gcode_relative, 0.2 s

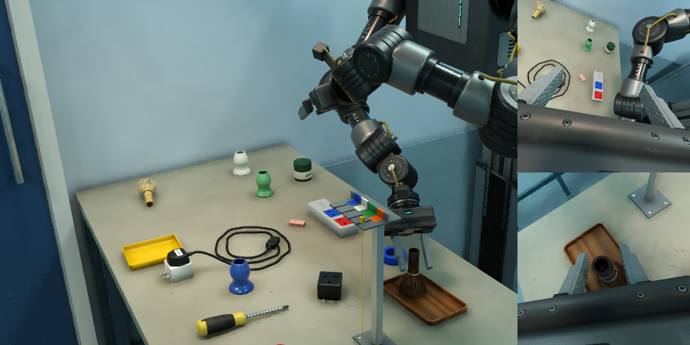R 340 290 884, 16 72 -67, 98 -22 0, 45. L 464 128 1207, -6 -86 -50, -98 -5 20, 110. Camera 928 1323 1611, -23 -89 -40, -96 27 -6

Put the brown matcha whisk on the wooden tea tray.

T1 G91 G1 X-3.0 Y-10.9 Z13.3 A0.0 B0.0 C0.0 S56.2
